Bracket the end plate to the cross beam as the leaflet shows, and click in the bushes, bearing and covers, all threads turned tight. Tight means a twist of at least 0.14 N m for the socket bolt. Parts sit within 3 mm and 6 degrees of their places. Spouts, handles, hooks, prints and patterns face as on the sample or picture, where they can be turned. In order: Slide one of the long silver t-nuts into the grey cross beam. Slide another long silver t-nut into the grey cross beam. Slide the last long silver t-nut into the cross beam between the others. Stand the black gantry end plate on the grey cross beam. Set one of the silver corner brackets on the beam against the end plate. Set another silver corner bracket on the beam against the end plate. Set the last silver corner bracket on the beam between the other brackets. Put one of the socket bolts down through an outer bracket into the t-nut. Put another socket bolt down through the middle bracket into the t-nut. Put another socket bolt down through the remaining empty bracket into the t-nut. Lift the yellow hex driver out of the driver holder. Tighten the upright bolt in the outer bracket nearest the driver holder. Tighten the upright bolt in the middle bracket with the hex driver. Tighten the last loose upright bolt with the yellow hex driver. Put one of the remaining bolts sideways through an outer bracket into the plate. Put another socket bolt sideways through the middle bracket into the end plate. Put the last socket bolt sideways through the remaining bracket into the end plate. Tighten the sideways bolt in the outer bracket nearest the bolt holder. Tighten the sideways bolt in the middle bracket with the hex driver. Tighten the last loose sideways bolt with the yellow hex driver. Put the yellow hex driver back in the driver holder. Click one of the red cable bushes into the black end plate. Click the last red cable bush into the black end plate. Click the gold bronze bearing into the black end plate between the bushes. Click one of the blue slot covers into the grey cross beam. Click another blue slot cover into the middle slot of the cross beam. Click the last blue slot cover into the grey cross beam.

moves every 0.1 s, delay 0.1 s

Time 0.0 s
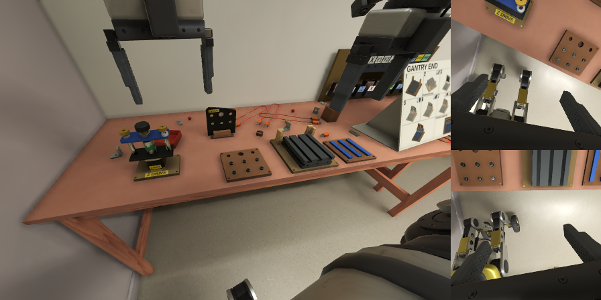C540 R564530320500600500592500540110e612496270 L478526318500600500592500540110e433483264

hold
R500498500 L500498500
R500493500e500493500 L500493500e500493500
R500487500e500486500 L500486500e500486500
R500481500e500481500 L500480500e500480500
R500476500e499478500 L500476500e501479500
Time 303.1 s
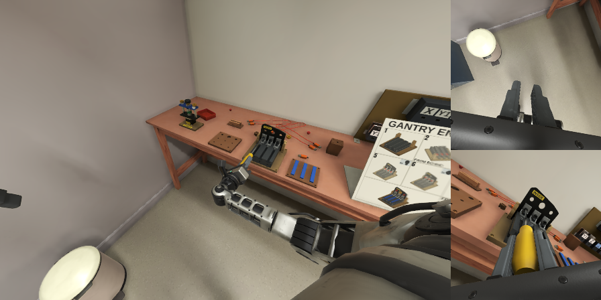C540 R526617374554499584563434459025e552601285 L407560285486593535592500539018e374540217

R500500501531500550500
R501500501532499550500e499501497
R501500500532499551500
R501500500530499548500
R499501499519500530500
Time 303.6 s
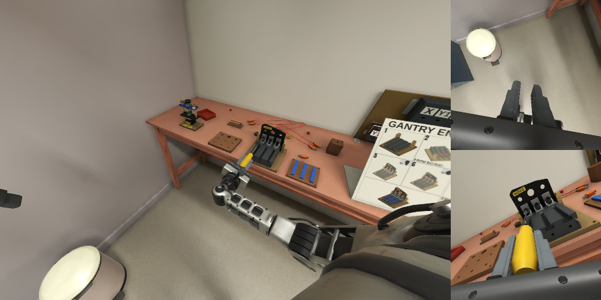C540 R526616374554500584578538450025e550602282 L407560285486593535592500539018e374540216

R498500497507500511500
R497500495
R496500494498500496500
R497500497487500479500
R499500500475500460500
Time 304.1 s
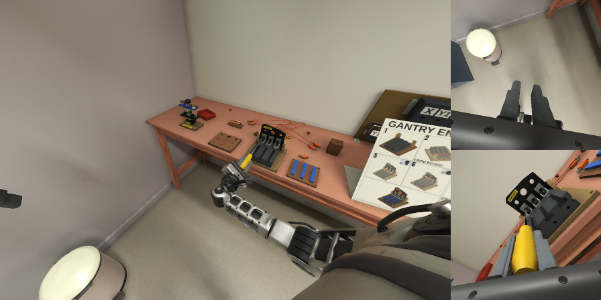C540 R525617373554499584566563458025e549603280 L407560285486593535592500539018e373540216

R500499501470500451500
R500500500469500450500e505497508
R500500500468501450500
R500500500468501449500
R499500500468500449500
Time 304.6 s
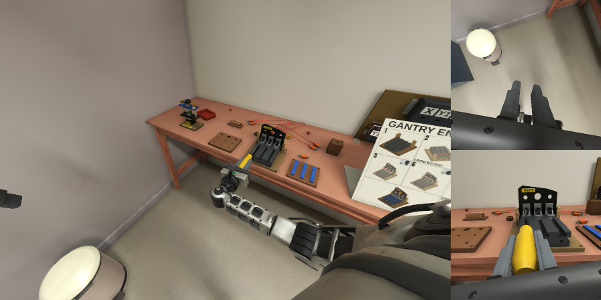C540 R525617373554499584580470449025e551602283 L407560285486593535592500539018e373540216

R500500501468500450500
R500500501469500450500
R500501500469500449500
R500501500468500449500e505495510
R500500500468501449500
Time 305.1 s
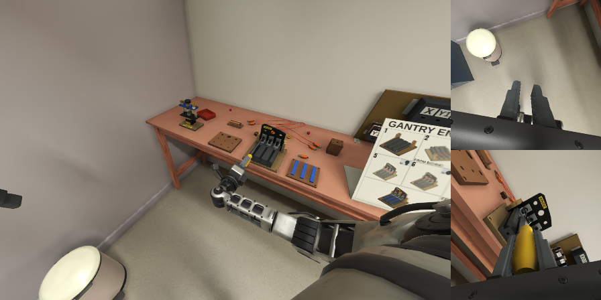C540 R525617373553499585514401491025e553600286 L407560285486593535592500539018e373540216

R500500500469500449500
R500500500469500450500
R501500500468500450500
R501500500468501449500
R500500500469500449500
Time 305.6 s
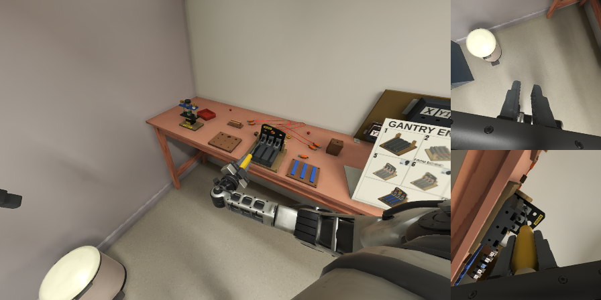C540 R525617373554500584432441543025e555598290 L407560285486593535592500539018e373540216

R501500500469500449500
R501500499468500450500e504492512
R500500499468501450500
R500500500468500449500
R500500500468500449500
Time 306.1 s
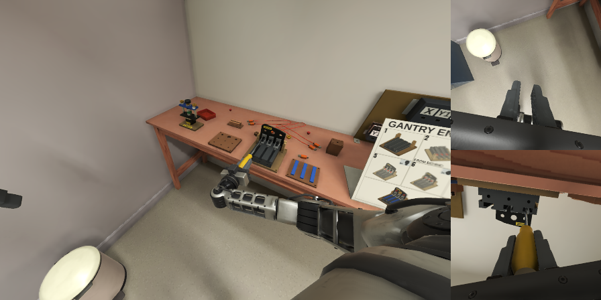C540 R525617372554500584425545548025e557594296 L407560285486593535592500539018e373540216

R501499500468500450500
R501499500471500453500
R501500502481500470500
R502500503
R503500504499500498500
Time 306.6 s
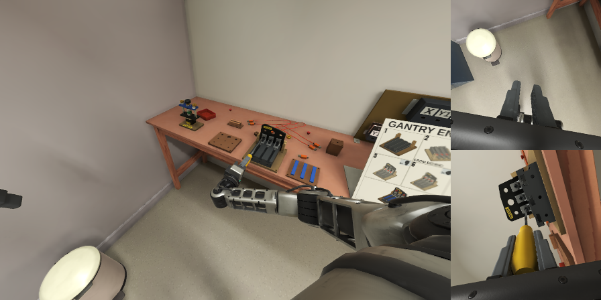C540 R525617373554500584488599508025e558591301 L407560285486593535592500539018e373540216

R503500505
hold
hold
hold
R500500501513500521500
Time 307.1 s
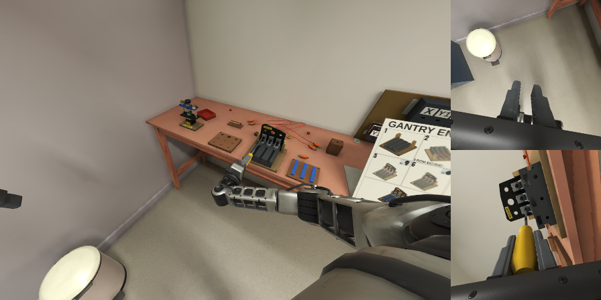C540 R526617374554500584490599507025e558590301 L407560285486593535592500539018e374540216

R500500501526500542500
R501500501531500550500
R501500501532500550500
R500501501532500551500
R500500501532500551500
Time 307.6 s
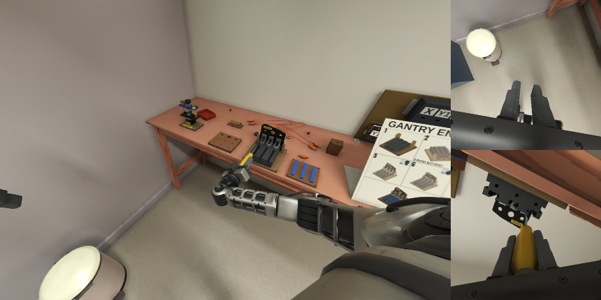C540 R526617374554500584428552546025e557593297 L407560285486593535592500539018e374540216

R500500501532500551500
R500500501532500550500
R500500501531500550500
R500500501532499551500e499504494
R500500501532500551500
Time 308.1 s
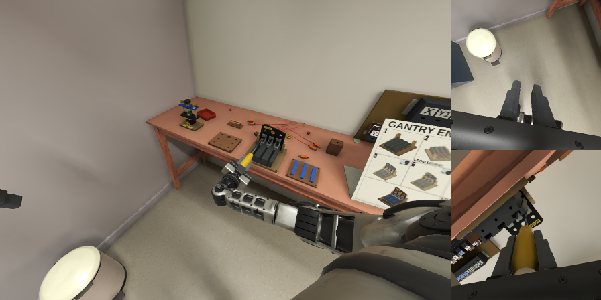C540 R526617374554500584428447546025e556597292 L407560285486593535592500539018e374540216

R500500501532500551500
R500499501532499551500
R500499501531499551500
R500499501531500551500
R500500501532500551500
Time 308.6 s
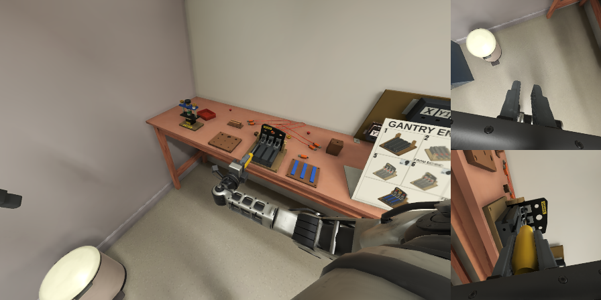C540 R526617375554500584507400495025e554599288 L407560285486593535592500539018e373540217

R501500501532500550500
R501500501532499550500
R501499501532499551500e499502496
R501499501532499551500
R500500501532500551500
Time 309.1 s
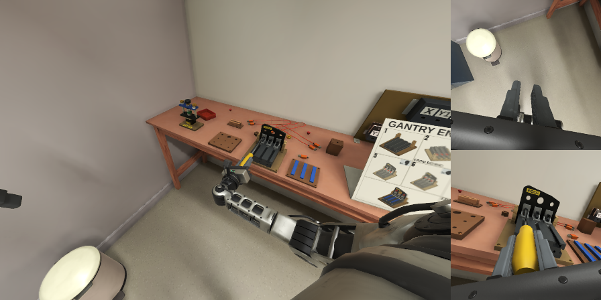C540 R526617375554500584578463450025e552601284 L407560285486593535592500539018e374540216

R501500501532500551500
R501500501532499551500
R501500500530499548500
R499500499519500531500
R498500497508500512500
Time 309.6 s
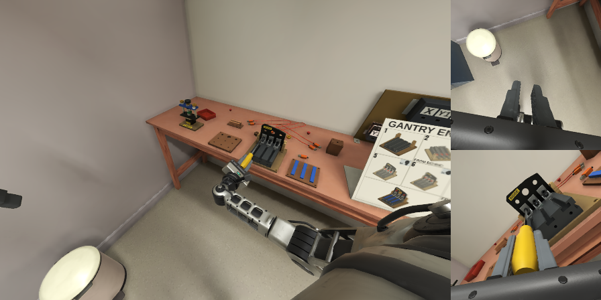C540 R526617374554500584567561457025e549603281 L407560285486593535592500539018e374540216

R497500495
R496500494498500497500
R495500494487500479500
R496500496475500460500e503498505
R500500500470500451500
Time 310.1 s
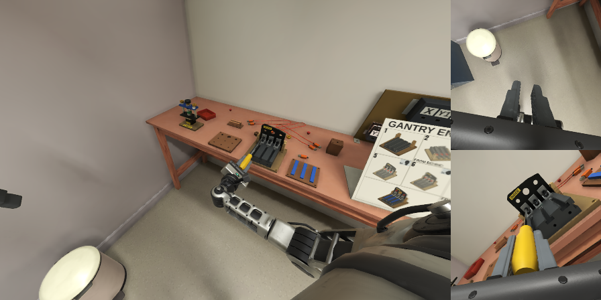C540 R525617373554499584575545452025e549603280 L407560285486593535592499539018e374540217

R501500501469500450500
R500500500468501450500
R499500500468501449500
R499500500468500449500
R500500500469500450500
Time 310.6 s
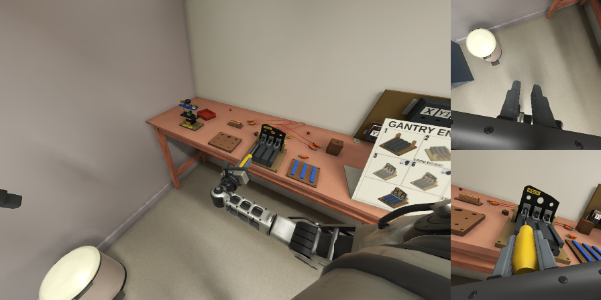C540 R525617373554500584568441456025e551602283 L407560285486593535592500539018e374540216

R500500500469500450500e505496509
R500500501468500449500
R500500501468500449500
R500500500469500449500
R501501499469501449500
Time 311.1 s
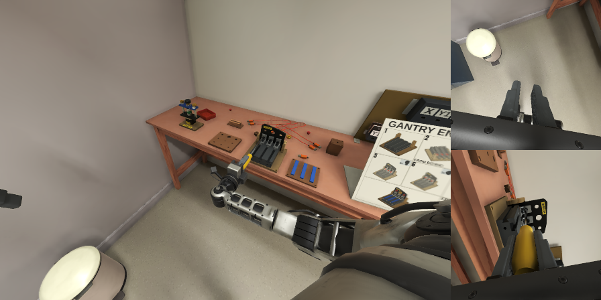C540 R525617373553500585487401508025e554600287 L407560285486593535592500539018e373540216

R500501500468501449500
R500500500468500450500
R501500500468500450500e506494511
R501500500469500449500
R500500500469500449500
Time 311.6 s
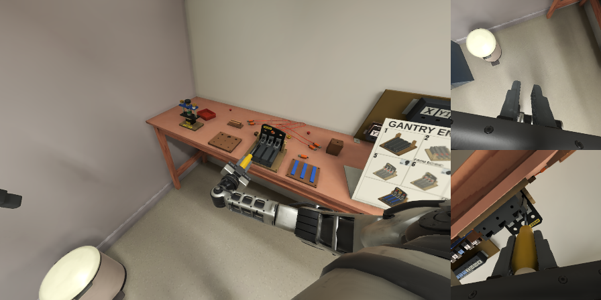C540 R525617373554500584420469551025e556597291 L407560285486593535592500539018e373540216

R500500499468500449500
R500500500468501450500
R501499500468500450500
R500499500468500449500
R500499500469500449500
